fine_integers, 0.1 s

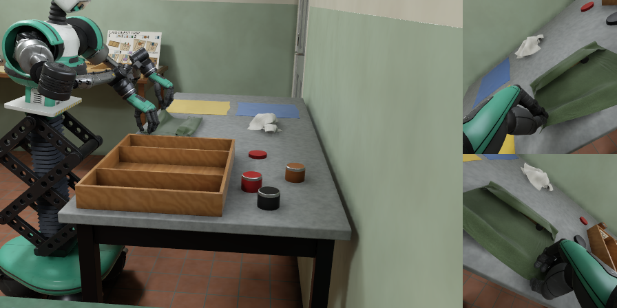R 410 -106 855, -1 4 -100, 100 -6 -1, 19, tips 15 29 124, 21 63 125, 4 63 125, -13 66 121, -27 67 110. L 430 102 897, 0 -6 -100, -100 0 0, 0, tips 16 -46 124, 23 -51 126, 8 -48 125, -13 -47 122, -28 -49 109. Base. Camera 841 -1762 1325, -6 95 -32, 100 8 3
41021,-10554,85483,-22590,-21335,-334,1874,1527,2890,12450,2111,6259,12543,397,6270,12475,-1256,6590,12119,-2735,6742,10967,42988,10208,89750,21919,-21912,578,0,1614,-4571,12390,2282,-5067,12581,755,-4782,12522,-1251,-4673,12192,-2752,-4877,10927,0,0,0

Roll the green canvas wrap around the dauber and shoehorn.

41105,-10588,85268,-22592,-21333,-337,1094,1527,3380,12464,2112,5766,12539,398,5870,12580,-1256,6180,12120,-2736,6158,10917,42994,10199,89752,21919,-21911,577,15,1893,-7541,10747,1853,-3079,11663,531,-3891,12001,-1251,-4667,12192,-2747,-4872,10927,-1,5,-2
